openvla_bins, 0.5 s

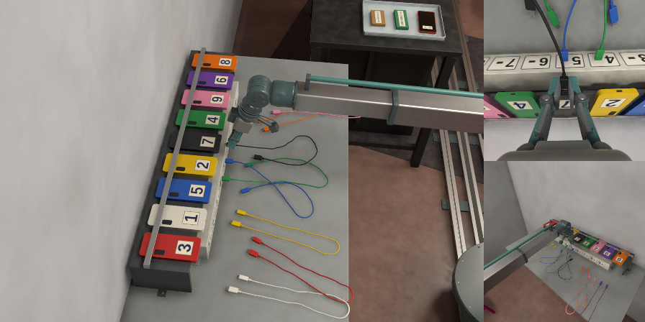R -29 -60 1800, -34 59 73, -12 75 -66, 12. Base. Camera 1434, 0 -66 -75

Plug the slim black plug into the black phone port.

122 127 128 128 128 128 0 128 128 128
